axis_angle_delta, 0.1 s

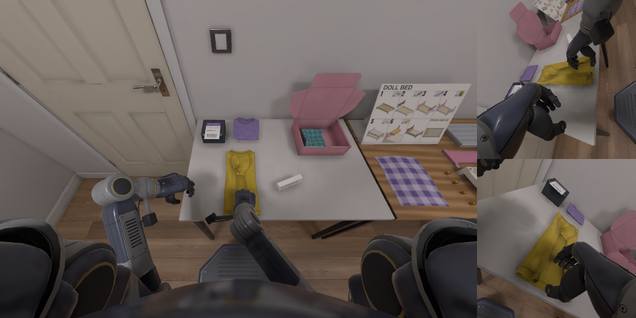R 317 -6 823, 3 0 -100, 100 -1 3, 48, tips 15 15 124, 21 78 126, 4 78 125, -13 78 122, -27 81 110. L 320 199 912, 0 0 -100, -64 77 0, 30, tips 15 -24 124, 21 -69 125, 4 -70 125, -13 -69 121, -28 -72 110. Base. Head 0 56. Camera 103 1 1486, 56 0 -83, 0 -100 0

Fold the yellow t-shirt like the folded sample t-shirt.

right position: 0.0 0.0 -1.6; rotation: 0.93 -0.14 0.33 0.1; gripper: 4.8; thumb: 0.1 0.0 0.1; middle: 0.0 0.0 0.0; ring: 0.0 0.0 0.0; little: 0.0 0.0 0.0
left position: 0.0 0.0 0.0; gripper: 3.0; thumb: 0.0 0.0 0.0; index: 0.0 0.1 0.0; middle: 0.0 0.1 0.0; ring: 0.0 0.0 0.0; little: 0.0 0.1 0.0
base: 0.0 0.0 0.0
